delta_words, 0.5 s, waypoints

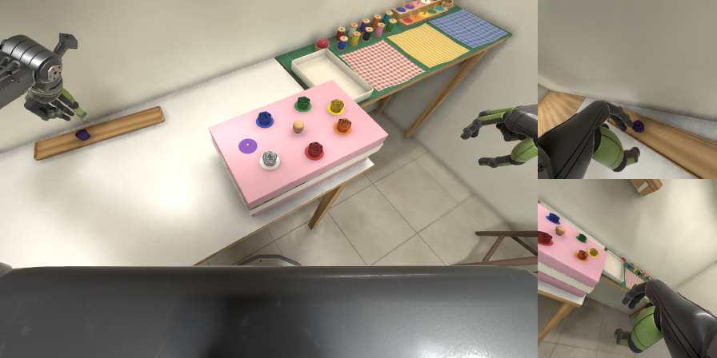R 418 348 258, -1 96 26, -26 -26 93, 43, tips 15 18 124, 24 76 125, 6 76 125, -10 40 66, -21 39 59. L -550 455 446, 2 100 4, 98 -1 -22, 36, tips 15 -22 124, 24 -72 125, 6 -73 125, -10 -40 67, -22 -39 60. Base. Head 0 62. Camera 566, 0 88 47, 100 0 0

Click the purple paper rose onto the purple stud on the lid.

R right 0 tipaway 0 open 1t500500500i500500500m500500500r500500500l500500500 L left 57 down 45 away 11 ccw 7 tipleft 1 close 1t500500500i500500500m500500501r500500500l500500500 B500500500
